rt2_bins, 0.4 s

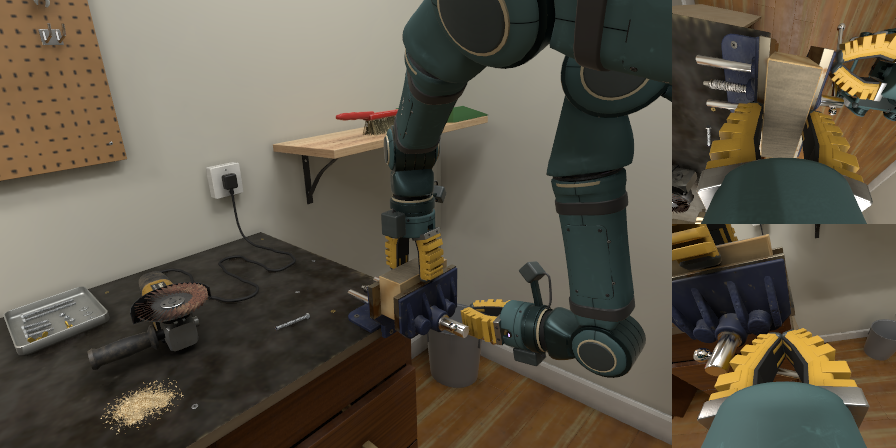R 569 -79 839, 98 0 -20, 0 -100 -1, 0. L 646 -19 928, 0 0 -100, -100 0 0, 42. Camera 242 464 1225, 73 -60 -32, -65 -75 -9

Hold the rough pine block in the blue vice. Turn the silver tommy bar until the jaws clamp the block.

0 127 128 131 128 128 128 255 128 128 128 128 128 128 159
